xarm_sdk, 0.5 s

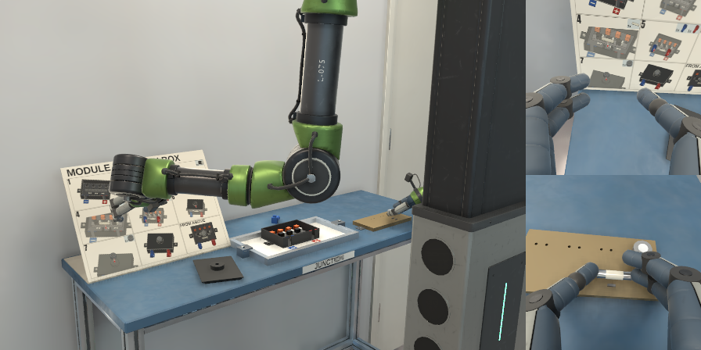R 468 -491 904, 82 -1 -57, 11 -98 16, 29, tips 0 -25 145, 12 18 146, -12 26 147. L 501 401 1060, 82 -3 -58, -3 -100 0, 50, tips 0 34 146, 12 -33 146, -12 -33 147. Base. Camera -617 861 1434, 78 -58 -24, -60 -80 0
right.set_servo_cartesian([468.0, -491.1, 903.5, 164.0, -53.3, 19.1])
right.set_gripper_position(196)
right.move_thumb(0.0, -24.5, 145.2)
right.move_index(11.5, 17.9, 145.7)
right.move_middle(-11.5, 25.6, 146.7)
left.set_servo_cartesian([501.5, 401.1, 1060.2, 179.8, -54.7, -1.6])
left.set_gripper_position(336)
left.move_thumb(0.0, 34.3, 145.5)
left.move_index(11.5, -32.7, 146.4)
left.move_middle(-11.5, -32.5, 146.5)
base.move(0.0, 0.0, 0.0)

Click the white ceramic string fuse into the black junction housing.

right.set_servo_cartesian([470.2, -475.4, 911.2, 164.4, -52.8, 18.8])
right.set_gripper_position(96)
right.move_thumb(0.0, -21.4, 144.3)
right.move_index(11.5, 18.2, 145.8)
right.move_middle(-11.5, 19.9, 145.5)
left.set_servo_cartesian([501.6, 401.1, 1060.1, 179.9, -54.7, -1.6])
left.set_gripper_position(337)
left.move_thumb(0.0, 34.5, 145.6)
left.move_index(11.5, -32.4, 146.5)
left.move_middle(-11.5, -32.3, 146.5)
base.move(-0.1, 0.0, 0.0)
